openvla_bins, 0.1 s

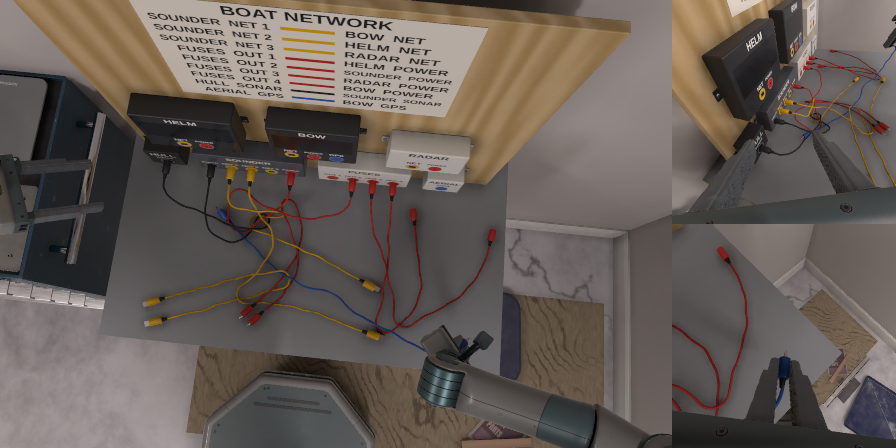R 258 253 1153, 33 -1 94, 54 82 -18, 15. L -462 -71 1041, 76 -15 64, 35 92 -20, 77. Base. Camera 1271, 0 -21 -98

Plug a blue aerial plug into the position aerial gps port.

142 133 127 129 130 135 0 128 128 128 128 128 128 154 128 128 128
